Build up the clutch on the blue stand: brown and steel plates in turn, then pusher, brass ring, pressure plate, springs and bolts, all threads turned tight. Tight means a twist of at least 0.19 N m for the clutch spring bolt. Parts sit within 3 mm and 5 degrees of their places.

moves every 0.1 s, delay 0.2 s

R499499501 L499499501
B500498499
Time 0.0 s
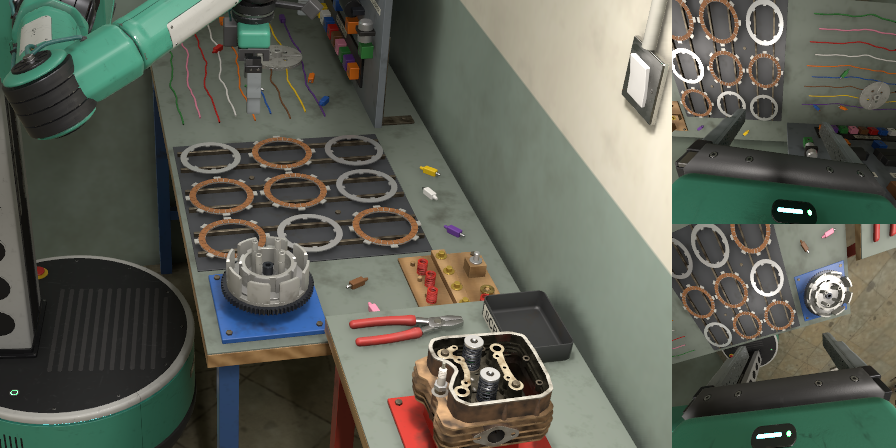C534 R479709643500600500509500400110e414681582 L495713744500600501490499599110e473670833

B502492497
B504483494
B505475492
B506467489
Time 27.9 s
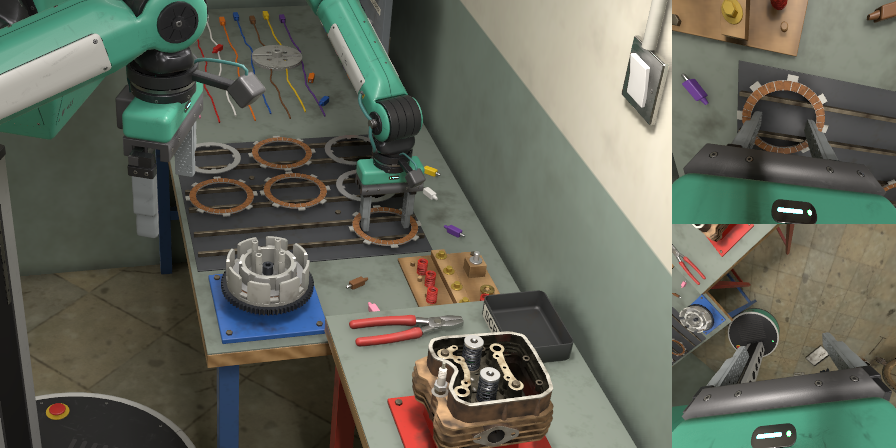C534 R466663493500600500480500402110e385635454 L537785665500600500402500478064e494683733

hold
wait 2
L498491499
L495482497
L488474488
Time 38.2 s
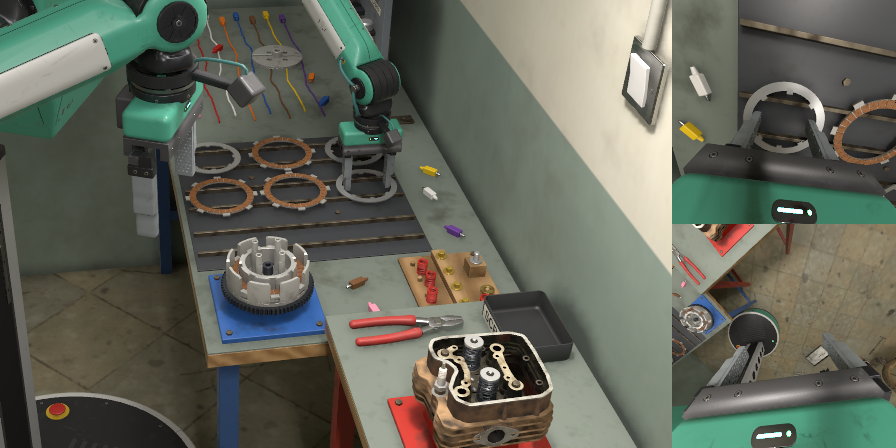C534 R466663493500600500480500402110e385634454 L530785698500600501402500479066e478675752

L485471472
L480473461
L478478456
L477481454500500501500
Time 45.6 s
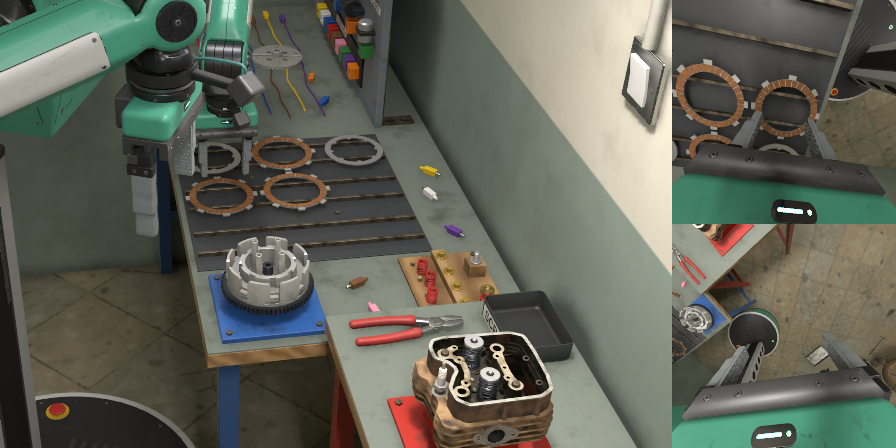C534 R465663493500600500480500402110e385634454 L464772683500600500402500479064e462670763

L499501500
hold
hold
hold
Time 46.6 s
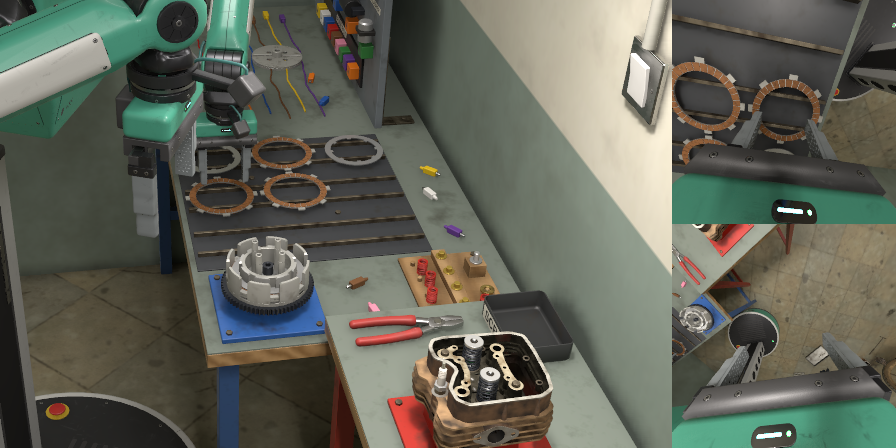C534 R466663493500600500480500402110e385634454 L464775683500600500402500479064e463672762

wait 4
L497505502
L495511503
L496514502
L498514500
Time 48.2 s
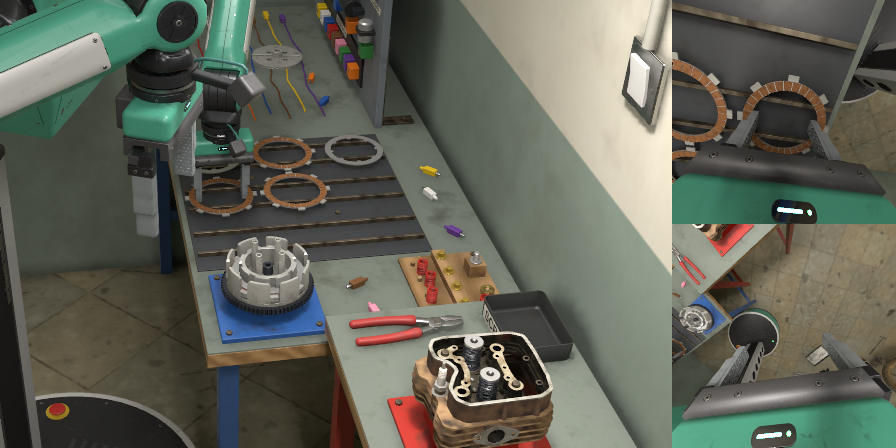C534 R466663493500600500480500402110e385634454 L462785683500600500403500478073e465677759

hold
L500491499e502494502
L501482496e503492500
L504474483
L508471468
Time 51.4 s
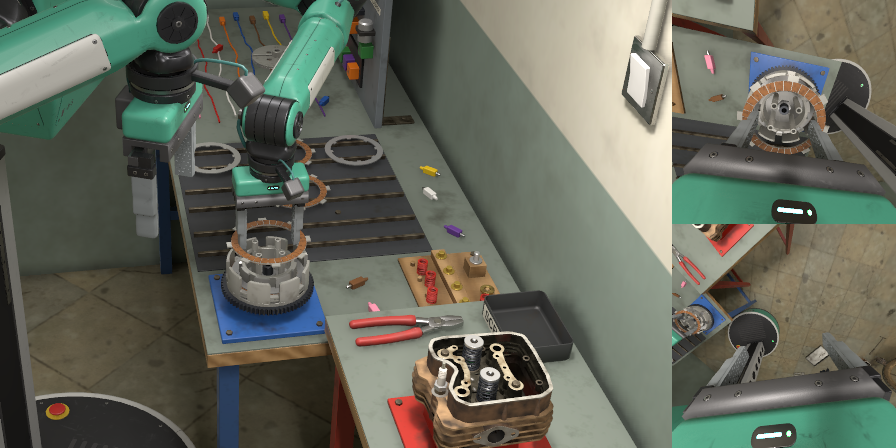C534 R466663493500600500480500402110e385634454 L488757608500600500403500478073e508689698

L499499501
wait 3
L499499501
hold
hold
L498505501
L498510500
L499512500
L499511501
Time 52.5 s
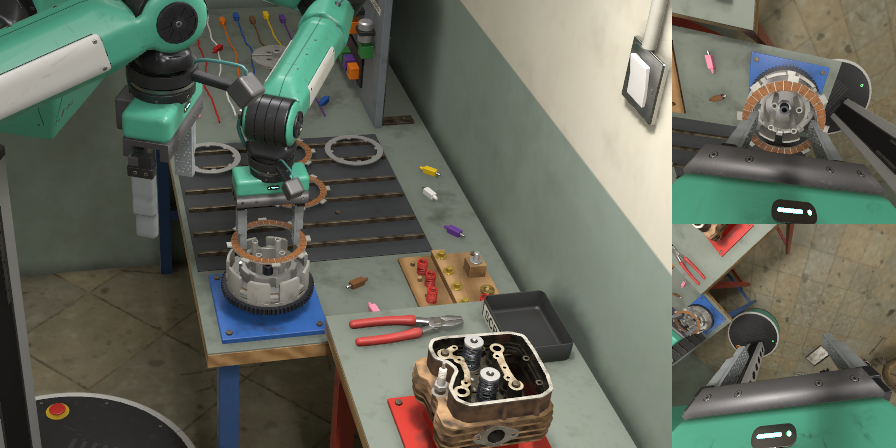C534 R466663493500600500480500402110e385634454 L488757608500600500403500478073e508690698

L499512502
L500512501
L500508501
L499503501
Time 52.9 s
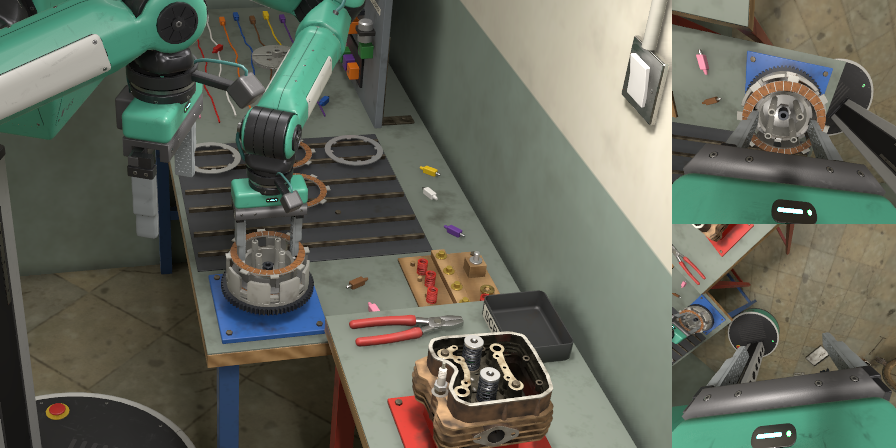C534 R466663493500600500480500402110e385634454 L488763608500600500403500478073e507693698

L499500501500500500500
hold
hold
L499499501500500500490
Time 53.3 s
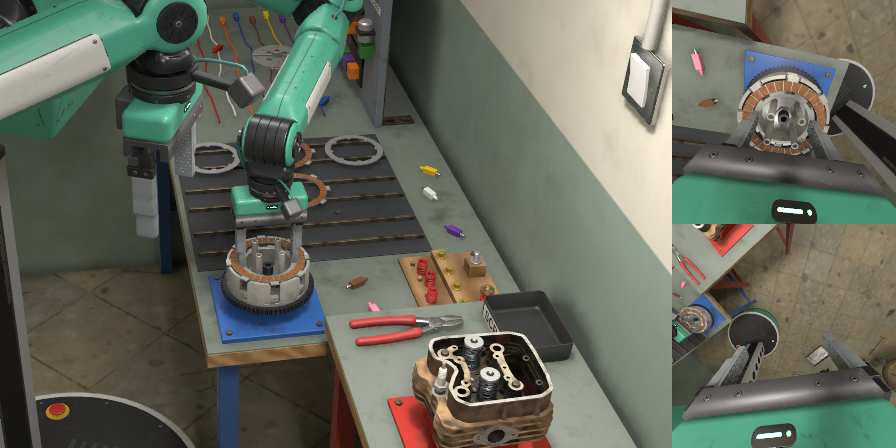C534 R466663493500600500480500402110e385634454 L488765608500600500403500478073e506694697

L499499501500500500490
L500499501500500500493
hold
hold
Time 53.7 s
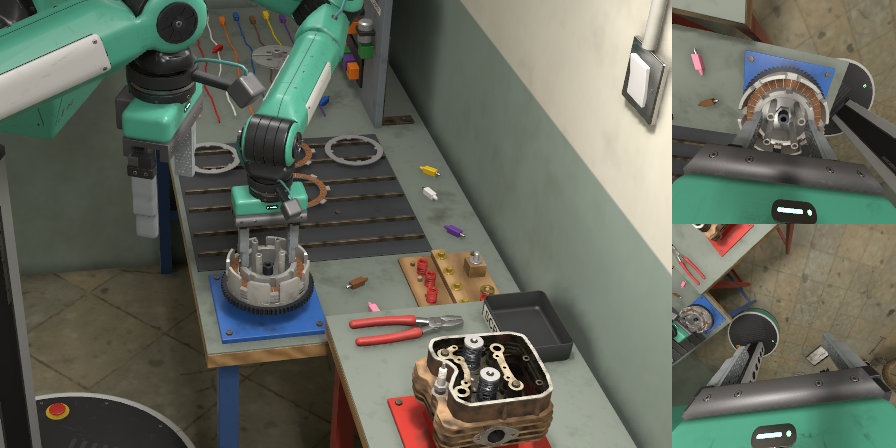C534 R466663493500600500480500402110e385634454 L488765608500600500403500478056e506694697

hold
L499491501
L499482502
L500472504
L502469509
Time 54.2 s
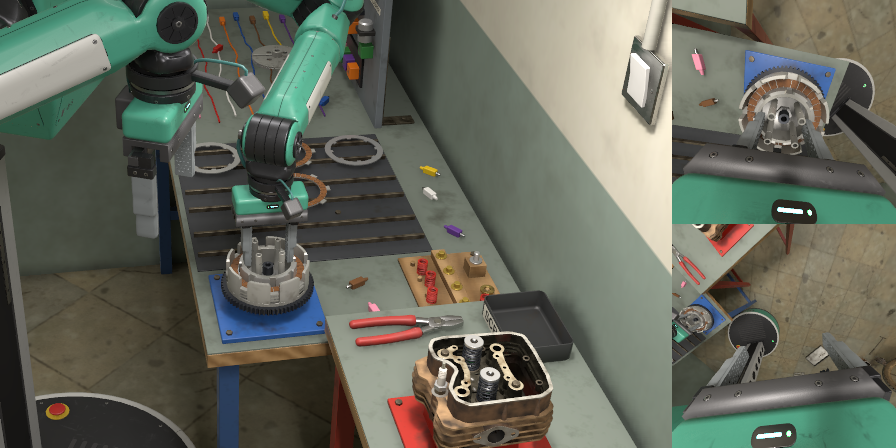C534 R466663493500600500480500402110e385634454 L488764608500600500403500478056e507693697

L506477523
L511490539e495482539
L515499549
L517503553
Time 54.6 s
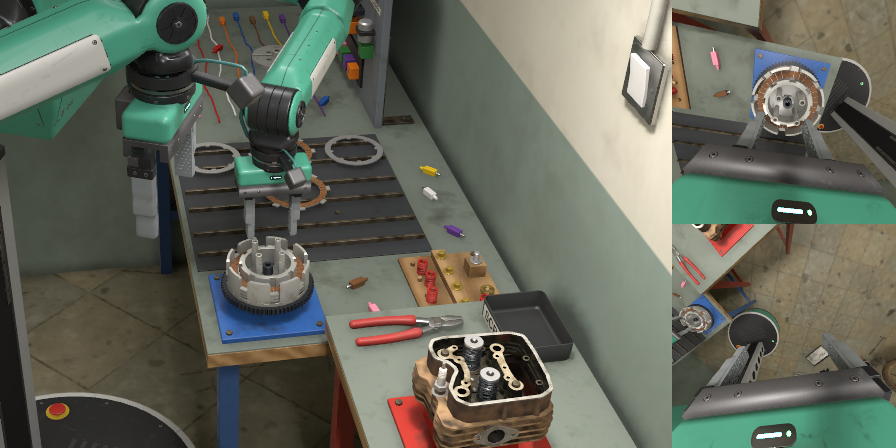C534 R466663493500600500480500402110e385634454 L489753612500600500403500478056e508687703

L517507554
L517509553
L517510553
L517509554e472483544
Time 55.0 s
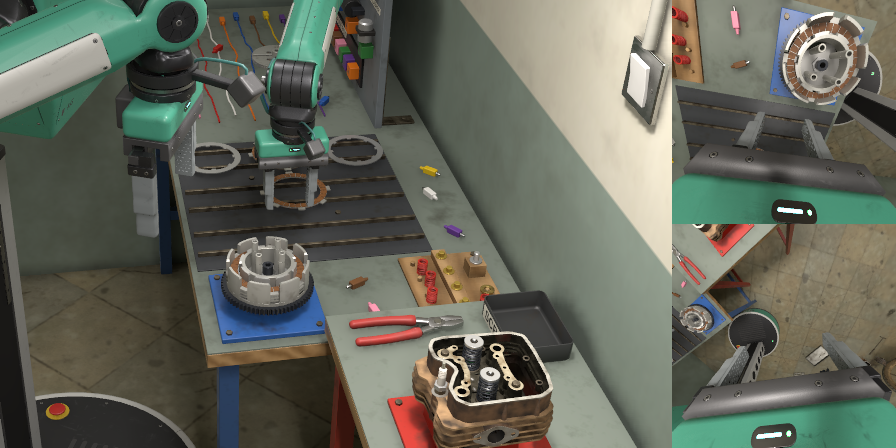C534 R466663493500600500480500402110e385634454 L496754634500600500403500478056e500680725

L517509554e472482539
L517509553e471484535
L517510553e471486531
L517510553500501499500e472486527
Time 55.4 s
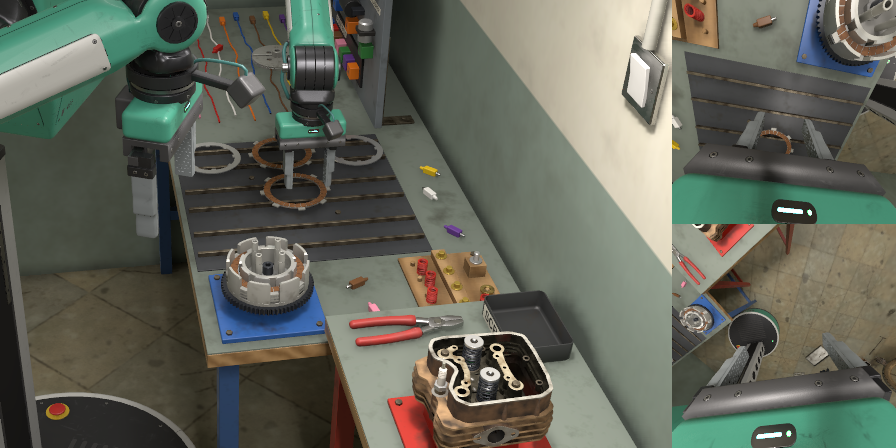C534 R466663493500600500480500402110e385635454 L503758657500600500403500478056e488674744

L518509553
L517509552
L517509553
L517509554
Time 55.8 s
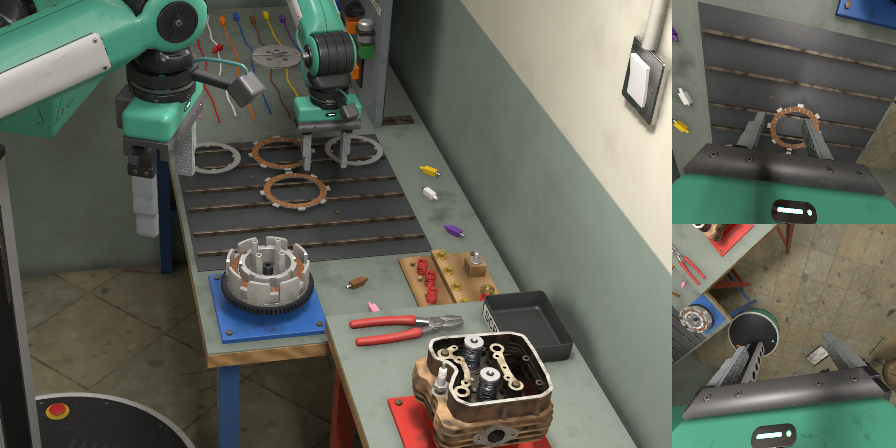C534 R466663493500600500480500402110e385634454 L510763680500600500402500479056e475668756

L517510553
L517510553
L517509552
L517509552
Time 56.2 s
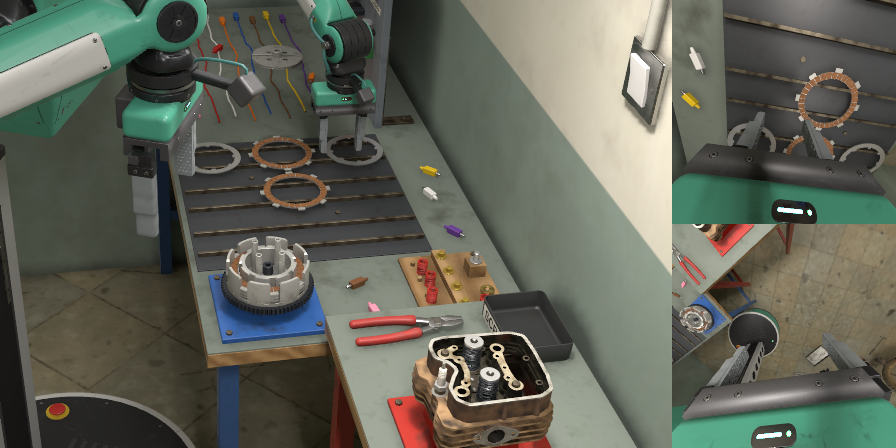C534 R466663493500600500480500402110e385634454 L517767703500600500402500479056e465664763

L514509546
L512509538
L507512522
L502514509e508502496
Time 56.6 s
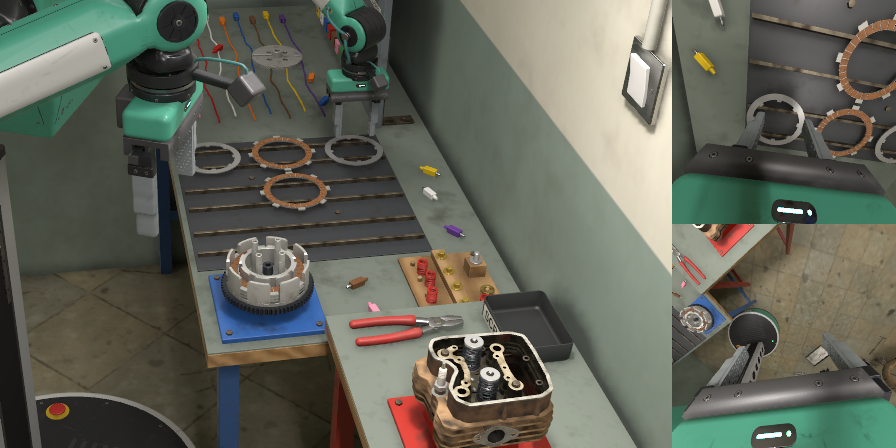C534 R466663494500600500480500402110e385634454 L524771725500600500402500479056e460662765

L500510501e508502496
L500504499
hold
hold
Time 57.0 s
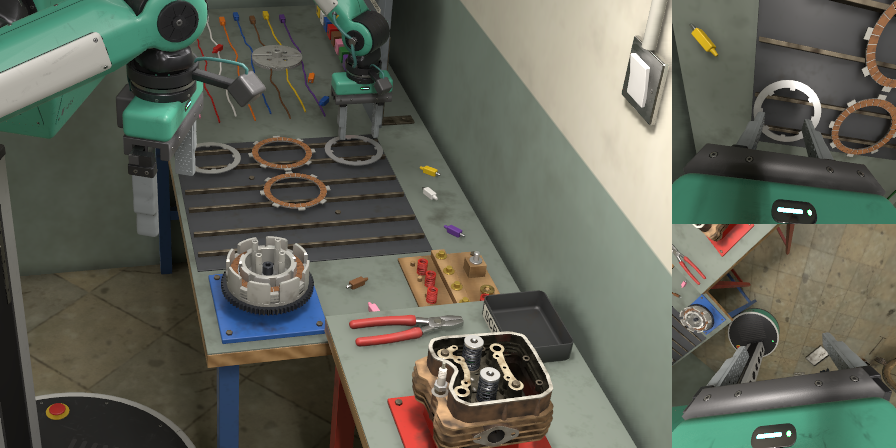C534 R466663494500600500480500402110e385634454 L526777731500600500402500479056e462663764

hold
hold
L499500500
hold
L499500499
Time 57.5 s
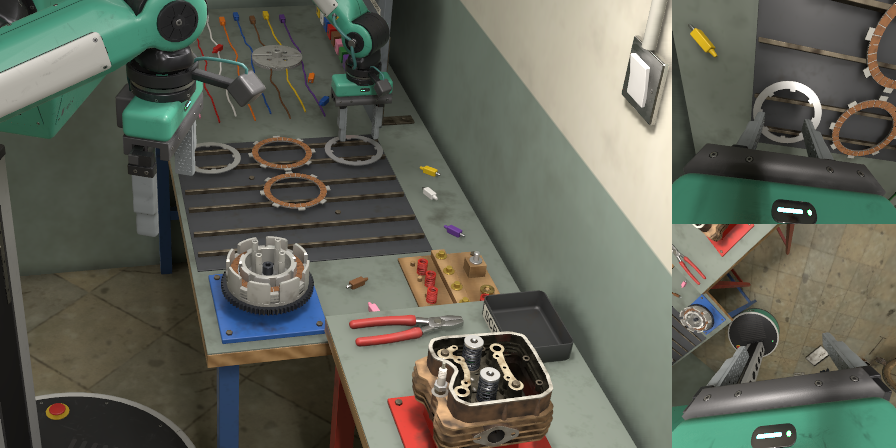C534 R466663494500600500480500402110e385634454 L526777731500600500402500479056e462663764

hold
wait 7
L499498500
hold
hold
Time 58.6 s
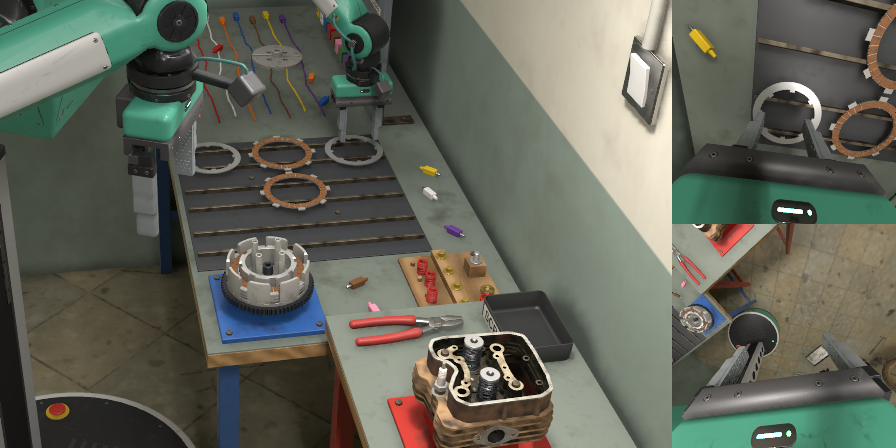C534 R466663494500600500480500402110e385634454 L526777730500600500402500479056e462663764

hold
L496504502
L493509503
L494511502
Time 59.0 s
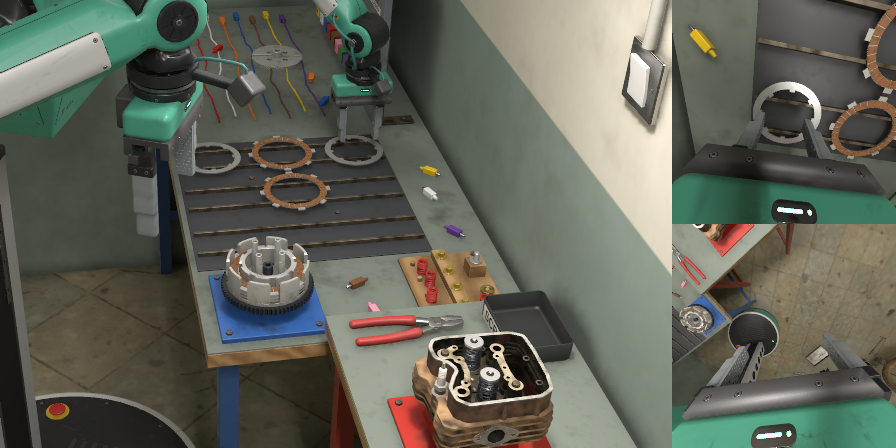C534 R466663493500600500480500402110e385634454 L525777730500600500402500479056e462663764

L498510501
L499510500
L499509499
L500506500
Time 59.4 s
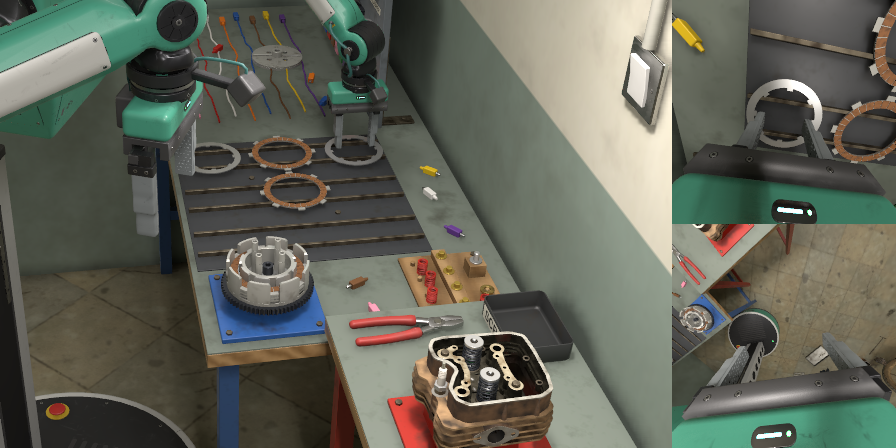C534 R466663494500600500480500402110e385634454 L524782731500600500402500479056e463665764

L500503500500500500513
hold
hold
hold
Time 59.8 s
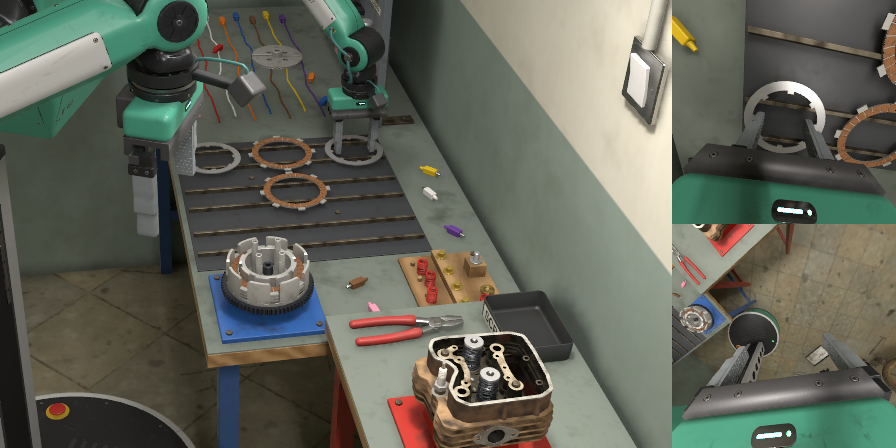C534 R466663494500600500480500402110e385634454 L524785731500600500402500479066e464666763

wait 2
L498491499
L497482495
L494474482
L489471467
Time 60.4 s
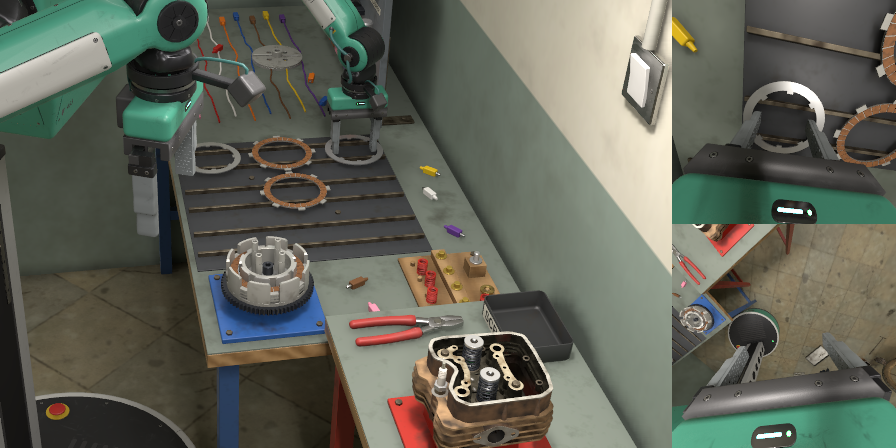C534 R466663494500600500480500402110e385634454 L524784731500600500402500479066e463666763

L485473457
L484479452
L483484449
L482487447e517505490
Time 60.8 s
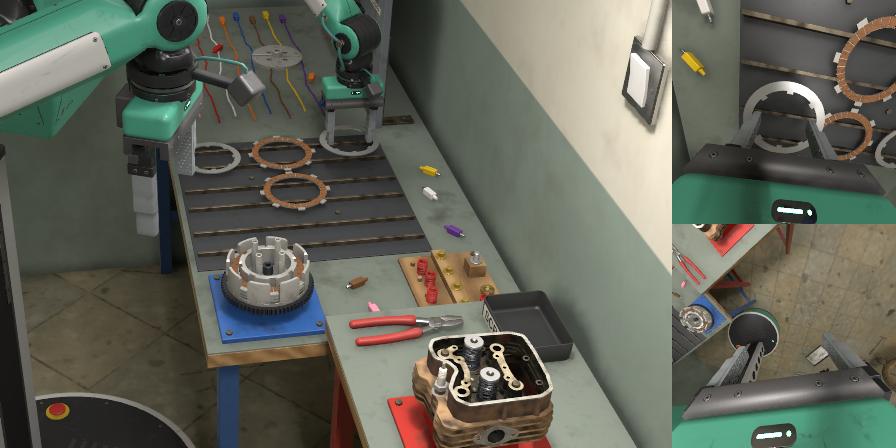C534 R466663494500600500480500402110e385634454 L520773719500600500402500479066e461663765

L482489448e521506487
L482489448
L481489447
L482489448
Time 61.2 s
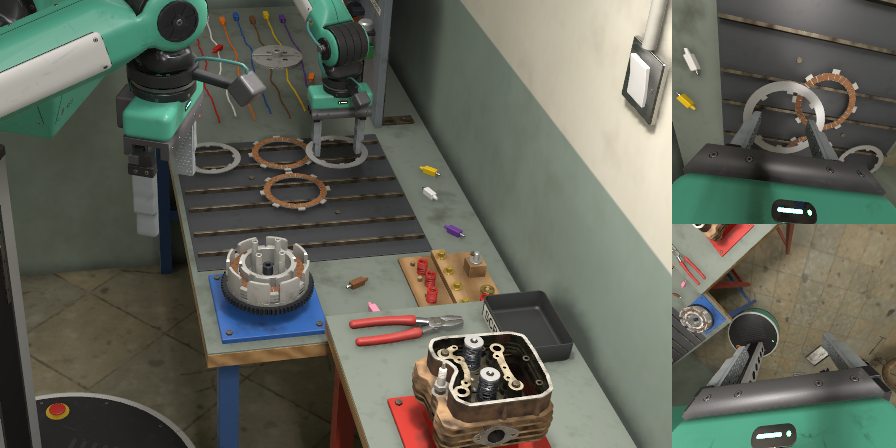C534 R466663493500600500480500402110e385634454 L514767697500600500402500479066e467665761

L482489447
L482489447e531513472
L483489448e532513468
L482489448e531514465
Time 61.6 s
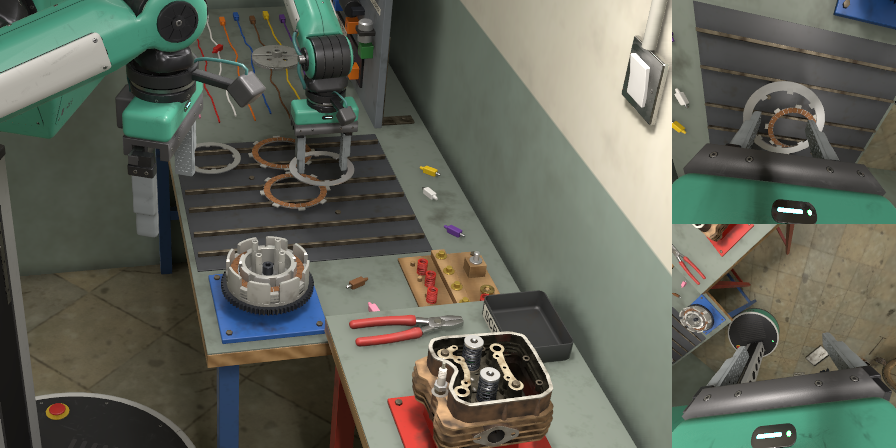C534 R466663493500600500480500402110e385634454 L507762673500600500402500478066e478670753

L482489448e530516461
L482489449e529515458
L482490448e529515454
L482492448
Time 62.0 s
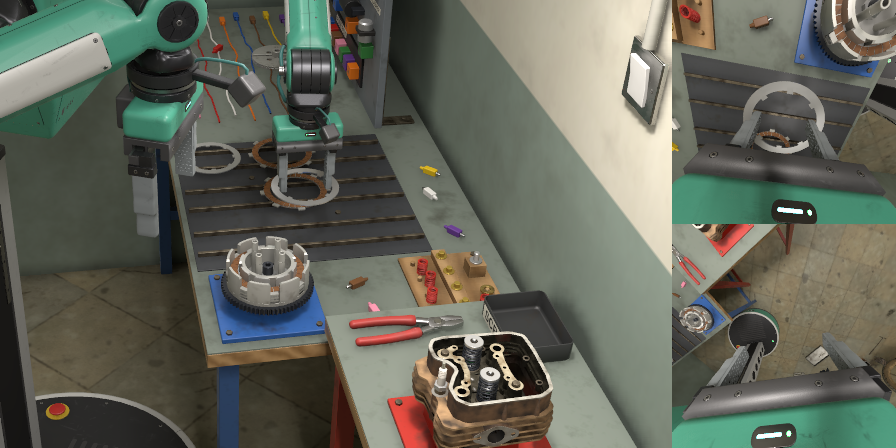C534 R466663493500600500480500402110e385634454 L500758651500600500402500478066e491676739

L482494447
L482496449
L483497452
L485498457
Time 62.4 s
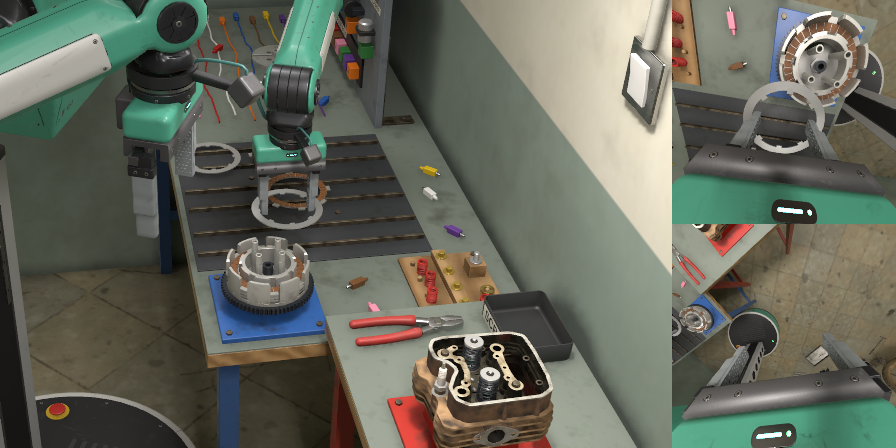C534 R466663493500600500480500402110e385635454 L493755627500600500402500479066e503683718

L490502471
L494505486
L497505496
L499503500
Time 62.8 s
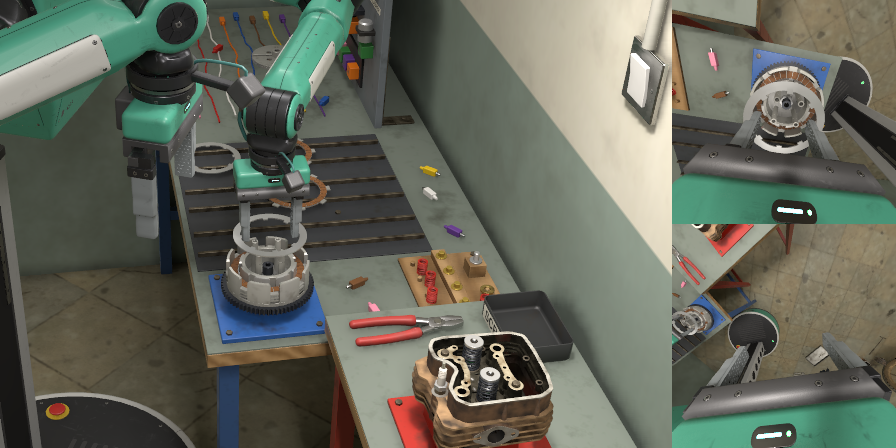C534 R466663493500600500480500402110e385635454 L488755609501600500402501479066e508689699

L500501502
hold
hold
hold
